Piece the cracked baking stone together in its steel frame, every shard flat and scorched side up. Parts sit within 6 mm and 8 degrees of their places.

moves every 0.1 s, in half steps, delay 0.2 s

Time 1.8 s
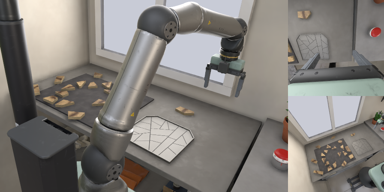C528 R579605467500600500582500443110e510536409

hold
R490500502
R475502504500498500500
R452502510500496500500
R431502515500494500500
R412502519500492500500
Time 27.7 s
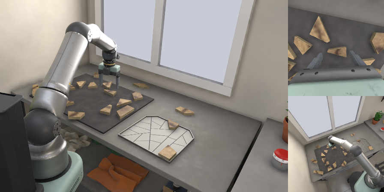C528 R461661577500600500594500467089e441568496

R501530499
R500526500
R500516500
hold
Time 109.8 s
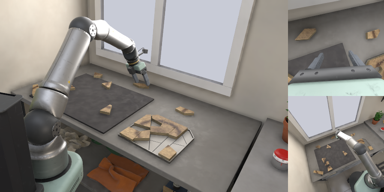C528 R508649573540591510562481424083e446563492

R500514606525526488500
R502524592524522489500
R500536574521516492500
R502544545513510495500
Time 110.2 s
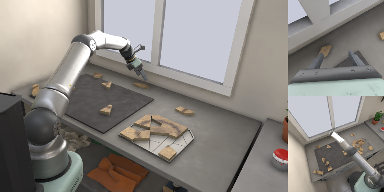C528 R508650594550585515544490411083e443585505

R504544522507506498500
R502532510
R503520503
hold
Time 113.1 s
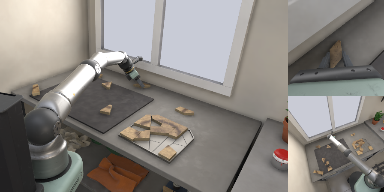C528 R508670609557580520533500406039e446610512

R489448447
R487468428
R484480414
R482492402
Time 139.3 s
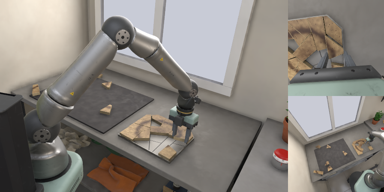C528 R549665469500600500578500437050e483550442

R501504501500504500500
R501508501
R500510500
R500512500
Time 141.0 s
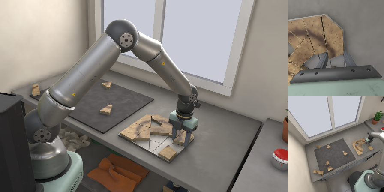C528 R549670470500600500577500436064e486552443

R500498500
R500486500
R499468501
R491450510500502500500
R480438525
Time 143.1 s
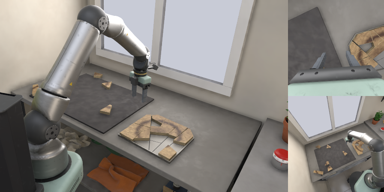C528 R501653534500600499564500423066e460547468

R438502585501506499500
R435502585501506499500
R435500585500506500500
R437500586500508500500
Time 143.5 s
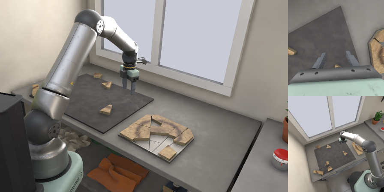C528 R488653553500600500559500420066e455553478

R438500585501508501500
R437500583501506501500
R438502585500506500500
R437504583500506500500
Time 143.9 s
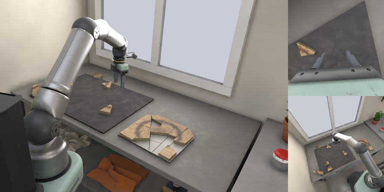C528 R474653571500600500555500416066e449562489

R442506577501506501500
R450508568503506500500
R462516552501506499500
R472522537
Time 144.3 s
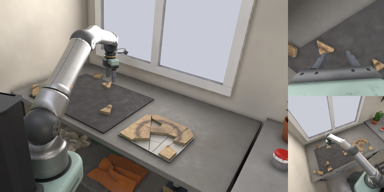C528 R461654589500600500551500414066e443576501

R488522519
R496518507
R500510500
hold
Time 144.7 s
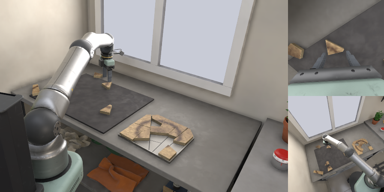C528 R456658596500600500549500413066e440588507

R500500500
hold
R500502500500500500516
R500512500
R500522500500498500500
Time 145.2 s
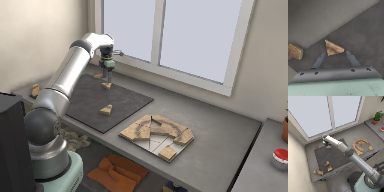C528 R456659596500600500549500413066e440588507

R500530500
R499532499500498500500
R499526499
R500516500
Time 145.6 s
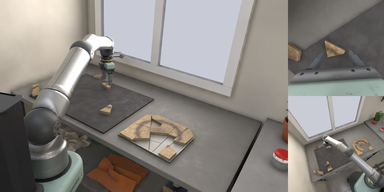C528 R456663596500600500550500413082e440589508

R500508500
hold
hold
R500500500500500500460
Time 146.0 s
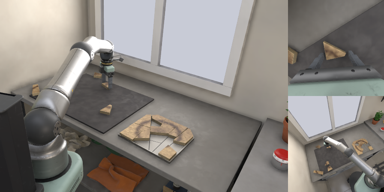C528 R455667596500600500550500414082e440590508

R500500500500500500460
R500500500500500500460
R500500500500500500490
R500498500500500500490
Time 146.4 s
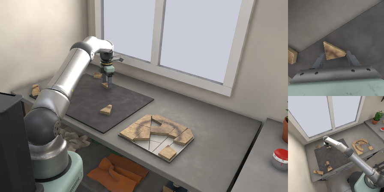C528 R455667596500600500550500414069e440590508

R500484500500500500490
R503468497500502500500
R509456478500512500500
R519454453500522500500
R531464428500534500500e513404447
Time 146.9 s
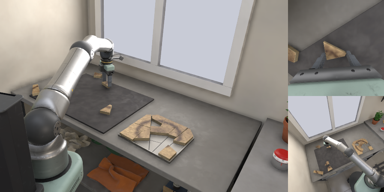C528 R456664595500600500550500413069e440589508

R537480409499544501500
R541490402499548501500
R541494399500548500500
R541498399500548500500
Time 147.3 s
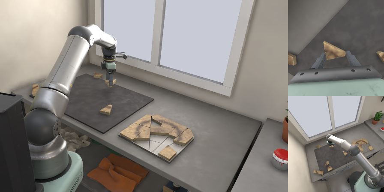C528 R462657581500600500527500404069e442569497

R540500401500548500500
R540500401497548500500
R543498401497548500500
R543498401500548500500
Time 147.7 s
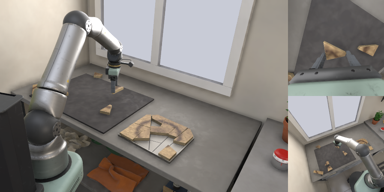C528 R471656559500600501490501400069e442554484

R540500401500548500500
R540500401499548501500
R541500402497546500500
R543498401499548499500
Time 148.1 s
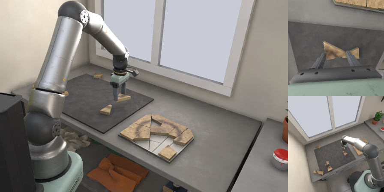C528 R480656537500600501454501411069e442545473

R541498399500548500500
R540500401500548500500
R541500402500548500500
R541500402497548500500
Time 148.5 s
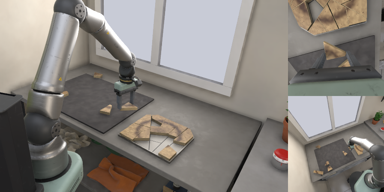C528 R489656515500600501426500433069e443539463

R543500401497548500500
R541500402500548500500
R541502402500546500500
R537506409499542499500
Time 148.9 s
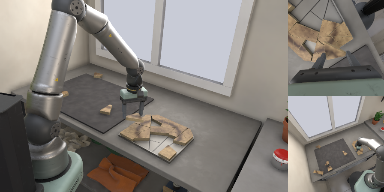C528 R498656493500600500406500465069e444536455

R532510421499538499500
R524518438500530500500
R520526458500520500500
R511526480499510499500
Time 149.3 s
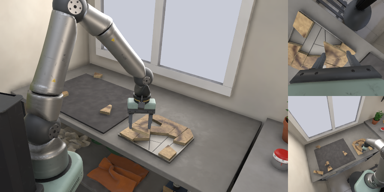C528 R505657475500600500400500494069e447535450

R501520493
R499510499500500500500
hold
hold
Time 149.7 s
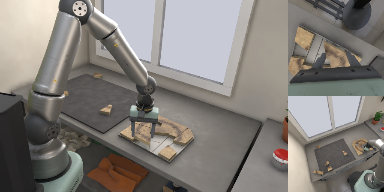C528 R508663467500600500400500507069e450536452

hold
R501504501
R501508501500502500500
R501512501
R499514501
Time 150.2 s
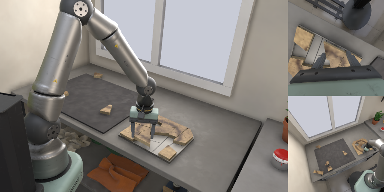C528 R508664467500600500400500507069e451537452

R496514502
R493512502
R493508502
hold
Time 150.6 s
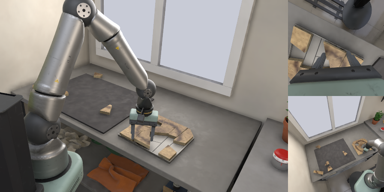C528 R508667468500600500400500508069e453538454

hold
hold
R500498500500500500510
R500500500500500500506
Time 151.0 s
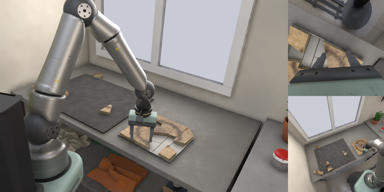C528 R507668468500600500400500508069e453538454

R500500500
hold
R500492500
R500478500
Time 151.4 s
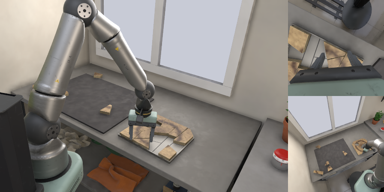C528 R507668468500600500400500508075e453538454

R495460509500494500500
R485446522500486500500
R469448542500474500500
R454460564500460500500
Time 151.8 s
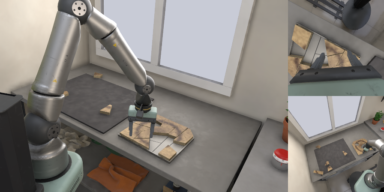C528 R506661469500600500400500504075e450536452

R445474580500452500500
R441486584499448501500
R440494586500446500500
R440500586500448500500
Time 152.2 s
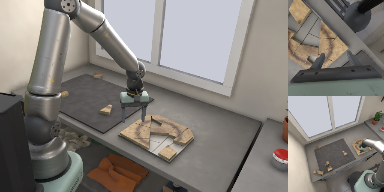C528 R496653484500600500404500474075e441533447

R440500586500448500500
R440500589500448500500
R438502587501448501500
R440504586501448501500
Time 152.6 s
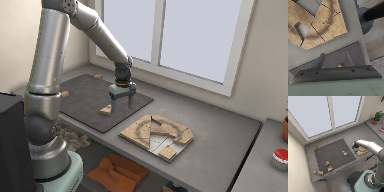C528 R483653503501600500422500437075e438534452

R445506580500450500500
R449510573500454500500
R459518560501464501500
R470526541501474501500e508518529
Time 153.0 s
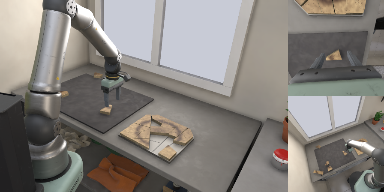C528 R470654521501600500452500412075e436537460

R482528522500486500500
R495524509500494500500
R499516501
hold
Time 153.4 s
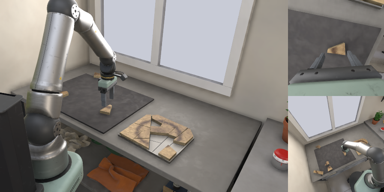C528 R465659529500600500467500406075e436540467

R500502500
hold
hold
R500510500500500500512
R497520500
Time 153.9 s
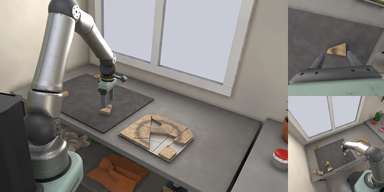C528 R465661529500600500467500405075e437541468

R497528500
R499530499
R500524500
R500516500
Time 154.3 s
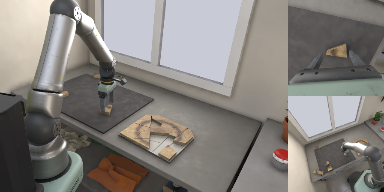C528 R464665529500600500468500405087e437543471

R500508500
hold
hold
hold
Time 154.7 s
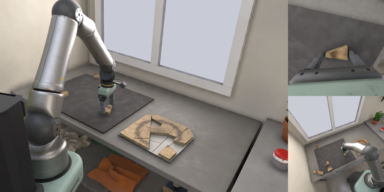C528 R464669529500600500467500405087e438544473

R500500500500500500460
R500500500500500500460
R500500500500500500460
R500500500500500500490
R500490500500500500490
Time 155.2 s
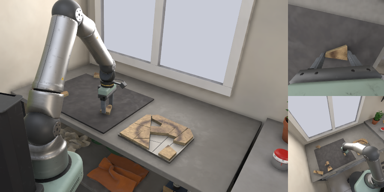C528 R464669529500600500467500405073e438544473

R500476500500500500490
R504460493500492500500
R512448484500478500500
R523452472500464500500
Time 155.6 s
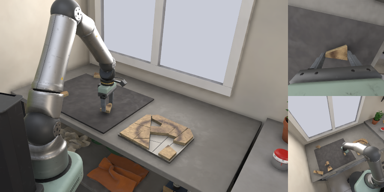C528 R464665529500600500468500405073e437543471

R532470462500450500500
R538486459500442500500
R537494457500440500500
R537498457499442501500
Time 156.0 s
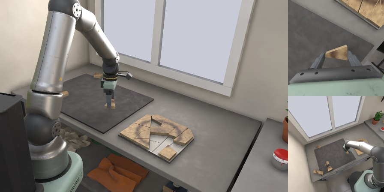C528 R470657522500600500499500400073e439538462

R538498456499442501500
R538500456500442500500
R538500456500442500500
R537500457499440499500
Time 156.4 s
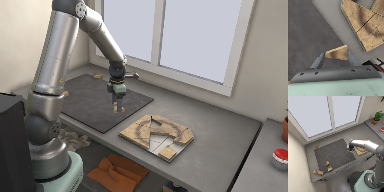C528 R478656513500600500543500410073e444536456

R538500456499440499500
R536500455500440500500
R538498456500442500500
R538498459500442500500
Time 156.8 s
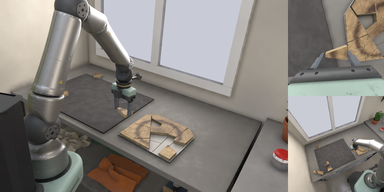C528 R486656503500600500578500438073e448535451

R537500457500440500500
R538500456500440500500
R538500456500442500500
R537500457500442500500
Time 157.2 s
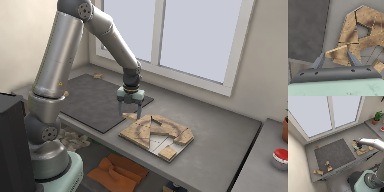C528 R495656493500600500598500478073e451534446

R537500457500440500500
R538500456499440499500
R538500456499440499500
R537498457500440500500
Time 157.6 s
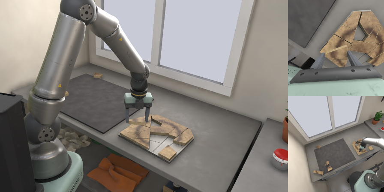C528 R503656484500600500597500523073e455534441

R538498456500442500500
R538500456500442500500
R537504457500440500500
R535506459500442500500
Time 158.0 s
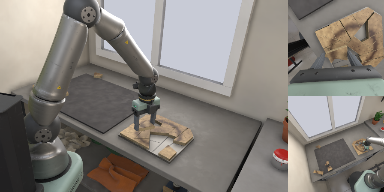C528 R511656474500600500577500563073e458534436

R532510462500448500500
R527518468500458500500
R520528478501468499500
R512530487501480499500
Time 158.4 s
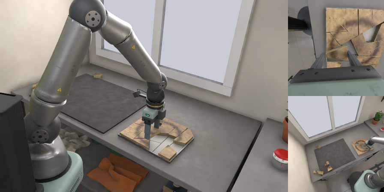C528 R519658465500600500545500589073e463536432

R504526493
R501516499e517506496
R500506500e510504495
hold
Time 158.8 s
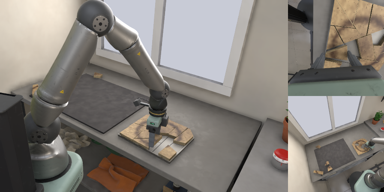C528 R521664463500600500534500594073e468538431

hold
hold
R500504500500498500500
R500508500
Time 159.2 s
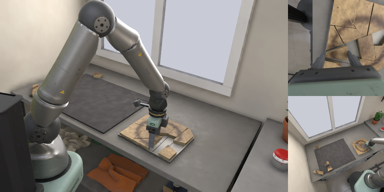C528 R521665463500600500534500594073e469538430

R500512500
R500514500
R500516500
R499516499
